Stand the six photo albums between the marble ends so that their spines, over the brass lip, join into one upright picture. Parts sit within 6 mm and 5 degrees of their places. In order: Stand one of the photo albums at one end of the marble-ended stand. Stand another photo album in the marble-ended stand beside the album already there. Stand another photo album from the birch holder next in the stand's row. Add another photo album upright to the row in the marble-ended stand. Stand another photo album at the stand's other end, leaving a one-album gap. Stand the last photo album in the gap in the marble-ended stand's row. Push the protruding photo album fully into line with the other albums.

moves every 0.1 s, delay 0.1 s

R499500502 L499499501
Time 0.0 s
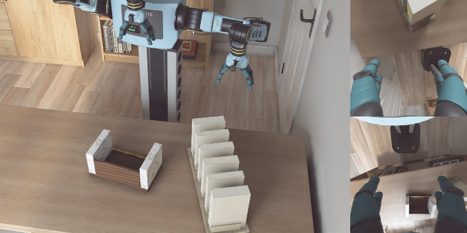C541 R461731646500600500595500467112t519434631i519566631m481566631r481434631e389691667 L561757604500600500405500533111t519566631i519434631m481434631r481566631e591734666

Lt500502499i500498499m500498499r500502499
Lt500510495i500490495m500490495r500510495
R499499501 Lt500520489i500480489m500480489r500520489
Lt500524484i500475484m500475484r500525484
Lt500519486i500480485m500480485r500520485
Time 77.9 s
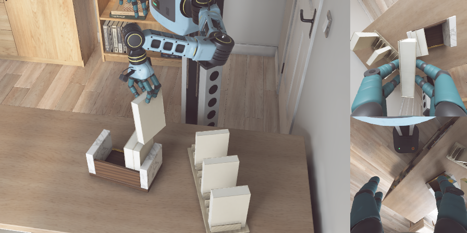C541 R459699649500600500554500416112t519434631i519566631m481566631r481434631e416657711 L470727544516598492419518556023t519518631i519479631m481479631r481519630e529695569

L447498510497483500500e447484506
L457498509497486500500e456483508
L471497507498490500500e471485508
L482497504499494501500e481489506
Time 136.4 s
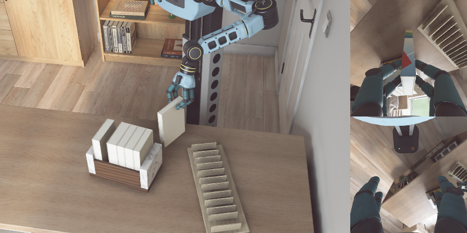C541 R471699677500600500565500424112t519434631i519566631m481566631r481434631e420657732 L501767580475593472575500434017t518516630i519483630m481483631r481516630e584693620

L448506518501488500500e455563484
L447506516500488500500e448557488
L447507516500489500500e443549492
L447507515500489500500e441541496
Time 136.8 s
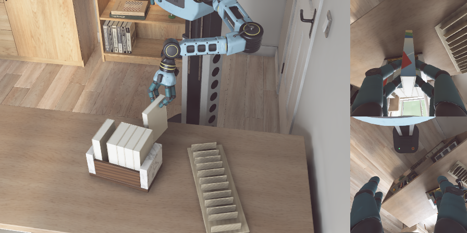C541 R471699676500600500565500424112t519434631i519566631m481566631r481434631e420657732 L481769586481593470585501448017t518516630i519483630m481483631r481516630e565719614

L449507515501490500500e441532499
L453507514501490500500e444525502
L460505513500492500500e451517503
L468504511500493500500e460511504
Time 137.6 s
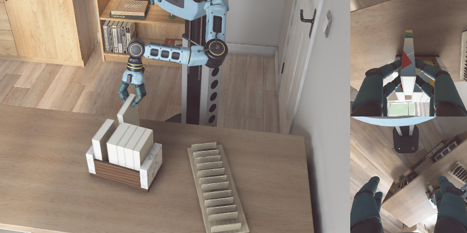C541 R471699677500600500565500424112t519434631i519566631m481566631r481434631e420657732 L456774593488594469593500464017t518516630i519483630m481483631r481516630e538731615

hold
L500498502
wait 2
L500498501t500479490i500533480m500535479
L500499498
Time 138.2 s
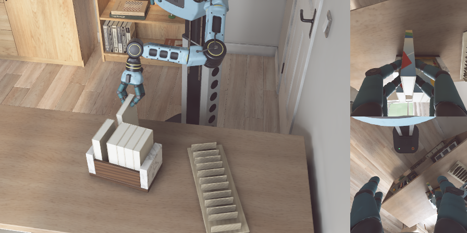C541 R471699676500600500565500424112t519434631i519566631m481566631r481434631e420657732 L456774593488594468593500464017t518516630i519483630m481483631r481516630e538731615

L500500496498500501500
L500500495
L499500495
L499499495
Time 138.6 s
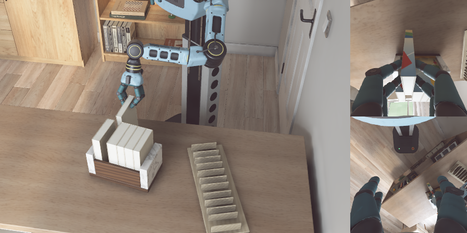C541 R471699676500600500565500424112t519434631i519566631m481566631r481434631e420657732 L455775591487594467593500464017t518516630i519483630m481483631r481517630e538731615

L498498496
L498498496
L498498496
L498498495
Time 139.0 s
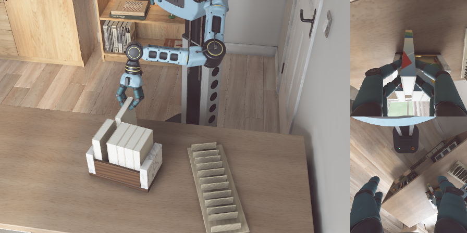C541 R471699676500600500565500424112t519434631i519566631m481566631r481434631e420657732 L455775589487594467593500464017t518516630i519483630m481483631r481517630e538731615

L498498495
L498498495
L498498495
L498498495
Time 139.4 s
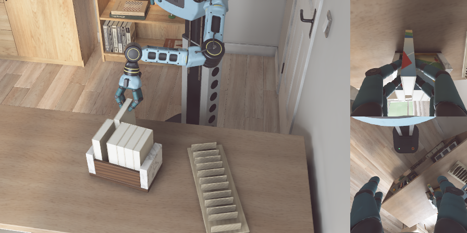C541 R471699676500600500565500424112t519434631i519566631m481566631r481434631e420657732 L454775586487594467593500464017t518516630i519483630m481483631r481517630e536730615

L498498495
L498497496
L498498496
L498498496
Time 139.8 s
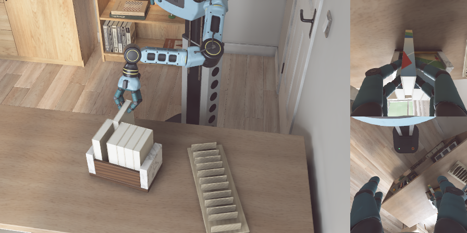C541 R471699676500600500565500424112t519434631i519566631m481566631r481434631e420657732 L453775584487594467593500465017t518516630i519483630m481483631r481517630e535730615

L498498495
L498499495
L498499495498500501500
L498499495
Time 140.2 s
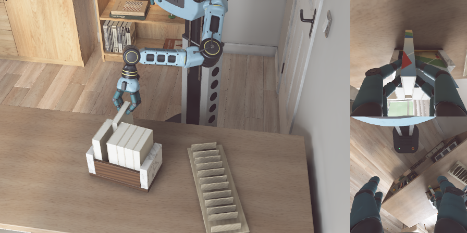C541 R471699676500600500565500424112t519434631i519566631m481566631r481434631e420657732 L452775582487594467593500464017t518516630i519483630m481483631r481517630e534730615

L498499495
L498499496498500501500
L498500496
L498500496498500500500
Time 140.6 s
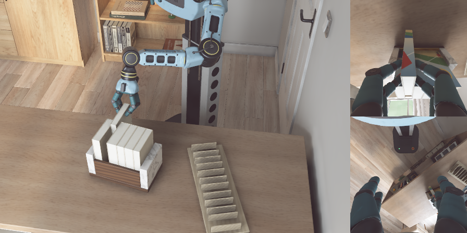C541 R471699676500600500565500424112t519434631i519566631m481566631r481434631e420657732 L451776579486593466593501464017t518516630i519483630m481483631r481517630e534730615

L498500496498500500500
L498500496497500501500
L498500496
L498500496498500501500
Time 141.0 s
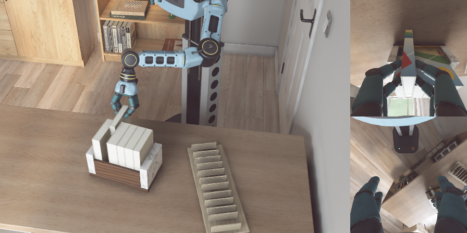C541 R471699676500600500565500424112t519434631i519566631m481566631r481434631e420657732 L450777577486592464593500464017t518516630i519483630m481483631r481517630e533730615

L498500496i500534480m500535478r500467481
L498500495498500501500
L498500495
L498500496498500501500
